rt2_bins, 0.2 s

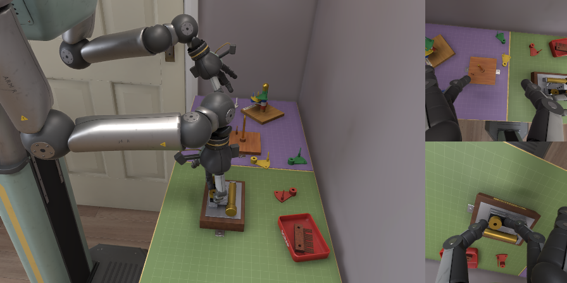R 422 -68 82, 0 0 -100, -41 91 0, 30, tips 0 -25 145, 23 102 129, 0 23 147, -23 102 129. L 436 219 210, 57 0 -82, 1 -100 1, 93, tips 0 56 145, 23 -102 129, 0 -55 146, -23 -102 129. Base. Camera 465 -706 666, -7 83 -56, 99 10 3

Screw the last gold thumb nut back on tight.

0 128 128 127 128 128 213 195 128 128 128 128 128 128 128 128 128 128 128 128 128 128 128 128 128 128 67 128 128 128 128 128 128 128 128 128 128 128 128 128 128 128
